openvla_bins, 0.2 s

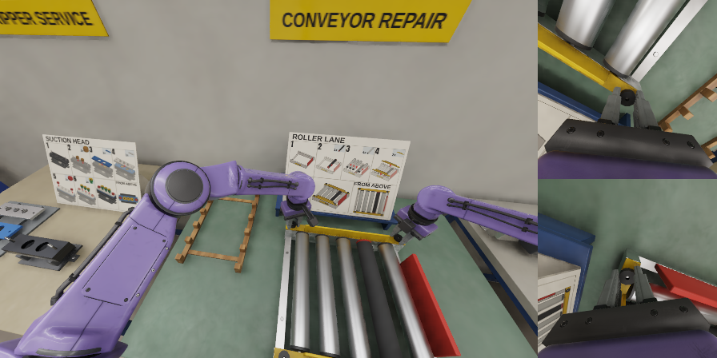R 467 209 642, 0 73 68, 41 63 -67, 25. L 92 170 683, 0 73 69, -96 20 -21, 25. Base. Camera 688, 0 -73 -69

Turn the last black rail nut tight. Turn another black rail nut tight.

128 128 128 128 189 186 36 128 128 128 128 185 181 36 128 128 128
